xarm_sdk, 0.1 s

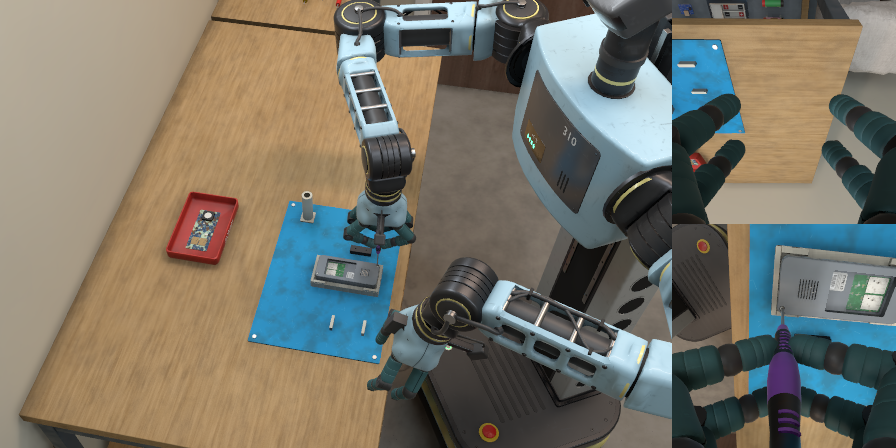R 388 -47 76, 1 -1 -100, 92 -39 1, 3, tips 18 -10 107, 19 9 107, -19 5 109, -19 -5 109. L 478 233 178, 31 -17 -94, 49 87 0, 58, tips 19 37 131, 19 -36 131, -19 -37 131, -19 36 131. Base. Camera 707 680 1135, -19 -59 -79, -95 31 0
right.set_servo_cartesian([388.3, -46.7, 76.3, 179.5, 0.5, 67.1])
right.set_gripper_position(22)
right.move_thumb(18.2, -9.8, 107.0)
right.move_index(18.6, 9.3, 107.4)
right.move_middle(-18.6, 4.7, 109.1)
right.move_ring(-18.6, -4.6, 109.3)
left.set_servo_cartesian([478.4, 232.5, 177.7, 179.9, 20.5, 150.7])
left.set_gripper_position(439)
left.move_thumb(18.6, 37.5, 131.4)
left.move_index(18.6, -36.4, 131.0)
left.move_middle(-18.6, -36.8, 131.1)
left.move_ring(-18.6, 36.5, 131.1)
base.move(0.0, 0.0, 0.0)

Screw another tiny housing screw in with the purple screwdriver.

right.set_servo_cartesian([379.0, -39.3, 73.8, 179.3, 1.1, 27.1])
right.set_gripper_position(0)
right.move_thumb(17.4, 0.2, 99.3)
right.move_index(26.6, -5.7, 93.4)
right.move_middle(-18.6, -12.7, 91.8)
right.move_ring(-18.6, 12.6, 91.9)
left.set_servo_cartesian([478.6, 232.4, 177.6, 179.8, 20.4, 150.7])
left.set_gripper_position(441)
left.move_thumb(18.5, 37.1, 131.6)
left.move_index(18.6, -36.8, 131.1)
left.move_middle(-18.6, -37.1, 131.1)
left.move_ring(-18.6, 36.8, 131.1)
